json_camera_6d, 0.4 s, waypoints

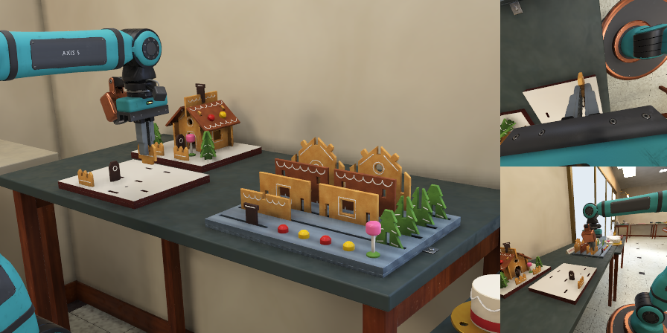R -232 -40 1464, 5 96 26, -64 23 -73, 7. Camera 474, -4 -96 -27
{"arm": {"position": [-0.232, -0.040, 1.464], "rotation": [0.763, 0.126, -0.634, -0.644, 0.231, -0.729], "gripper": 0.007}}

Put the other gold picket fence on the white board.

{"arm": {"position": [-0.315, -0.018, 1.529], "rotation": [0.764, 0.137, -0.630, -0.643, 0.232, -0.730], "gripper": 0.008}}
